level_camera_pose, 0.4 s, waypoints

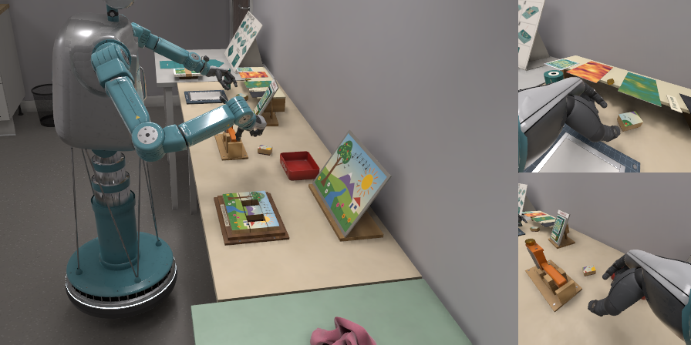R -19 701 1590, -30 82 49, 85 0 52, 34, tips 15 13 124, 15 80 126, 6 44 74. L -112 787 2377, 62 64 -45, -59 0 -81, 28, tips 15 -17 124, 15 -77 125, 6 -43 75. Base. Camera 842, 1 47 88, 100 -3 0
R495675647470582549585500552034t500500500i500500500m500500500 L472697844562564455441500419028t500500500i500500500m500500500 B500500500

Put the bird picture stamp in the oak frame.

R495675647470582549585500552033t500499500 L478700840562565455441500419028t500499500i499500500m500499500
